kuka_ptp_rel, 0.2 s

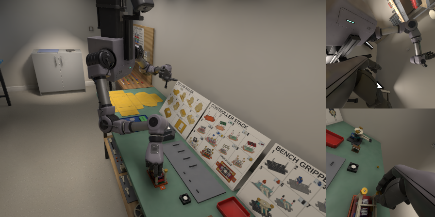R joints 18 20 92 -14 -95 64, 508 -487 89, 1 1 -100, 34 -94 -1, 8, tips 13 36 124, 21 58 125, 5 59 125, -12 41 57, -27 38 53. L joints -11 53 138 158 -36 -166, 359 108 349, 74 -64 18, 65 65 -39, 96, tips 15 12 123, 26 -105 124, 5 -106 125, -16 -106 122, -40 -102 103. Torso joints 471. Base. Camera 694 -1106 727, -26 86 -44, 95 32 7

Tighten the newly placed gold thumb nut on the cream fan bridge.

R: PTP_REL {A1 2.91, A2 -1.81, A3 -4.14, A4 -3.88, A5 -3.81, A6 6.47}
R: GRIP(8.2)
R: SET_thumb({thumb_x -0.8, thumb_y -4.8, thumb_z 1.2})
R: SET_index({index_x 0.0, index_y 1.9, index_z 0.5})
R: SET_middle({middle_x 0.0, middle_y 1.5, middle_z 0.5})
L: PTP_REL {A1 -0.09, A2 0.24, A3 -0.01, A4 0.39, A5 0.03, A6 -0.35}
